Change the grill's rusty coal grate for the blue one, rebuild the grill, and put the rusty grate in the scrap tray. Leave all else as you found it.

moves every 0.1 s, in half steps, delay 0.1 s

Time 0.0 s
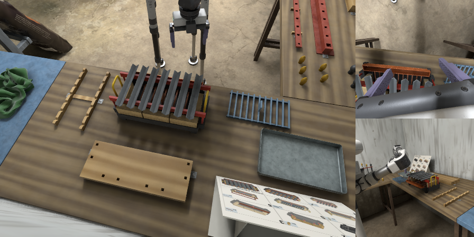C562 R506645412500600501599500513110e433604462

hold
B502502498
B506506493
B511512485
B518517478
B524523471
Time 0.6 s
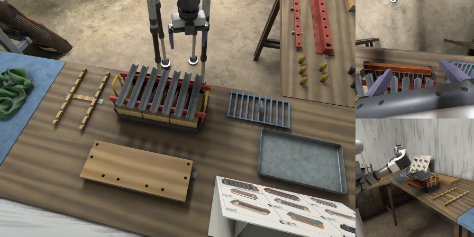C562 R504645407501600500600499509110e433604460

B529528465
B533532459
B536535455
B539537452
B541539450
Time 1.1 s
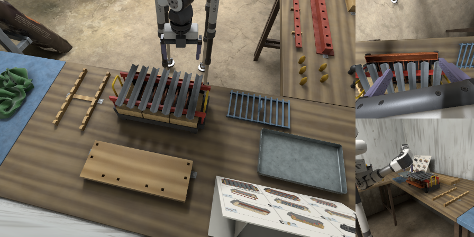C562 R497645390501600500600499494110e435604453

B543540448
B543540448
B542539448
B541538450
B538536454
